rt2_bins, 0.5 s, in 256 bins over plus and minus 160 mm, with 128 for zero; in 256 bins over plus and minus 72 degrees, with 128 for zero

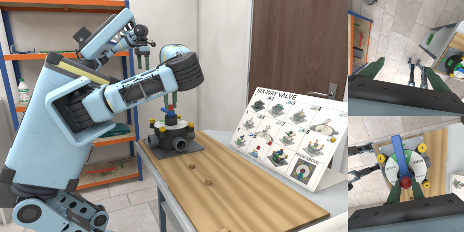R 435 -124 201, 0 1 -100, 100 -9 0, 27. L 489 317 345, 0 0 -100, 0 -100 0, 110. Base. Camera -23 -1013 442, 45 85 -28, 88 -48 -3

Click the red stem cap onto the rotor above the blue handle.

0 128 128 111 128 128 128 255 128 128 128 128 128 128 0 128 128 128
